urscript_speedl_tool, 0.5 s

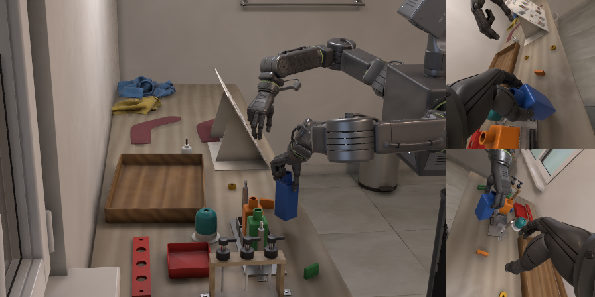R 129 601 1762, 0 100 -1, -47 0 -88, 62, tips 13 2 104, 19 77 105, 5 77 105, -8 33 55, -18 33 50. L 185 685 1577, 1 100 4, 60 3 -80, 42, tips 13 -11 105, 20 -65 105, 6 -65 105, -8 -33 49, -18 -33 44. Base. Camera 835, 1 35 94, 100 -2 0

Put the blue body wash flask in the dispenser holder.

speedl(in_tool([0.000, 0.000, 0.000, 0.00, 0.00, 0.00]), a=5) # right
rq_move(59) # right
set_thumb([0.000, 0.000, 0.000]) # right
set_index([0.000, 0.000, 0.000]) # right
set_middle([0.000, 0.000, 0.000]) # right
set_ring([0.000, 0.000, 0.000]) # right
set_little([0.000, 0.000, 0.000]) # right
speedl(in_tool([-0.111, -0.076, -0.031, 0.19, 0.00, -1.36]), a=5) # left
rq_move(168) # left
set_thumb([0.000, 0.000, 0.000]) # left
set_index([0.000, 0.000, 0.000]) # left
set_middle([0.000, 0.000, 0.000]) # left
set_ring([0.000, -0.001, -0.002]) # left
set_little([-0.001, -0.002, -0.001]) # left
set_base([0.000, 0.000, 0.000])
